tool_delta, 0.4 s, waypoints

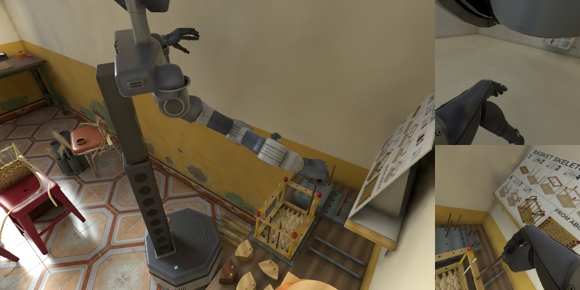R 302 633 590, 28 96 8, 96 -28 3, 0, tips 16 44 122, 16 61 126, 4 50 123, -10 40 66, -21 39 59. L -149 379 1332, 85 45 27, -52 73 44, 96, tips 15 12 123, 21 -106 124, 4 -106 125, -13 -107 122, -28 -104 102. Base. Camera 980, -3 62 79, 100 5 0

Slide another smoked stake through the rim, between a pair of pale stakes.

R492472601500500500500t500503499i500499500m501500499r500500500l500500500 L500500500500500500500 B500500500
